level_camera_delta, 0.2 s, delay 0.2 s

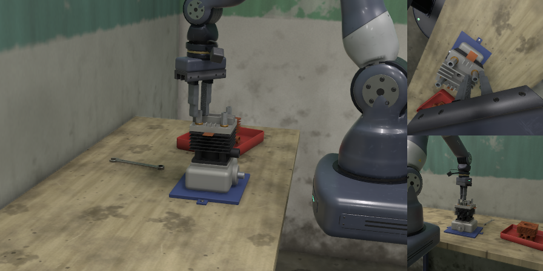R -2 287 1205, -1 100 0, -77 -1 -64, 21. Base. Camera 1238, 1 27 96, 100 -3 0

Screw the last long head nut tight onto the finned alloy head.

R500500500501406500500 B500500500
